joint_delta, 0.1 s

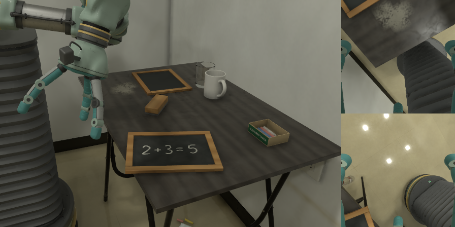R joints 79 5 70 107 40 113 -87, 251 -578 207, -40 -21 -89, -45 89 0, 142, tips 0 -82 147, 71 41 147, -71 41 147. L joints 111 19 -98 102 -103 103 -42, 452 37 250, 0 0 -100, 0 -100 0, 142, tips 0 82 147, 71 -41 147, -71 -41 147. Torso joints 262. Camera 204 -1155 499, 37 81 -45, 92 -40 3

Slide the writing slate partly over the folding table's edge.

R402436435422477414497500 L500500500501500500501500
